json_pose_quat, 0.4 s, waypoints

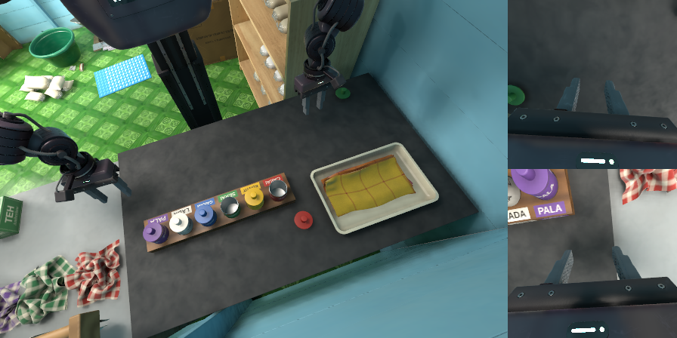R 292 -311 112, 20 -3 -98, -14 -99 0, 60. L 271 334 110, 16 0 -99, 1 -100 0, 38. Base. Camera 654 14 693, -41 10 -91, 40 91 -8
{"right": {"position": [0.292, -0.311, 0.112], "rotation": [0.008, 0.992, -0.072, 0.102], "gripper": 0.060}, "left": {"position": [0.271, 0.334, 0.110], "rotation": [0.000, 0.997, 0.004, 0.080], "gripper": 0.038}, "base": [0.000, 0.000, 0.000]}

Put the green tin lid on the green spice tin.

{"left": {"position": [0.215, 0.475, 0.083], "rotation": [-0.006, 0.993, 0.096, 0.063]}}
